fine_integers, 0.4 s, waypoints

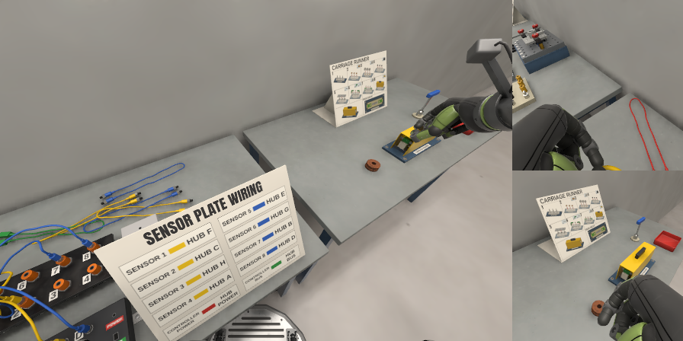R 467 -360 341, 29 37 -88, 77 -63 -1, 11, tips 17 29 106, 17 65 108, 6 44 74, -10 40 66, -22 39 60. L 149 837 273, 40 12 -91, 26 -96 -1, 0, tips 18 -36 106, 19 -50 108, 7 -44 66, -10 -42 59, -22 -41 54. Base. Head 0 48. Camera 99 2 620, 67 0 -74, 0 -100 0
46689,-35961,34126,-25854,-12210,-6402,1055,1738,2896,10595,1750,6535,10760,600,4367,7370,-1000,4026,6577,-2157,3902,5955,14940,83747,27319,-29824,-3961,-6510,0,1763,-3645,10643,1928,-4994,10827,671,-4433,6620,-994,-4192,5929,-2162,-4062,5361,0,0,0,5,8387

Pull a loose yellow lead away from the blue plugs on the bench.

46736,-36001,34084,-25845,-12198,-6382,1121,1740,2888,10597,1745,6490,10752,596,4384,7400,-1003,4032,6564,-2146,3920,5933,24607,79907,14568,-29822,-3953,-6539,2,1811,-3994,10471,2067,-4571,10543,667,-4426,6564,-1004,-4219,5916,-2098,-4054,5274,4,-14,0,-10,8372
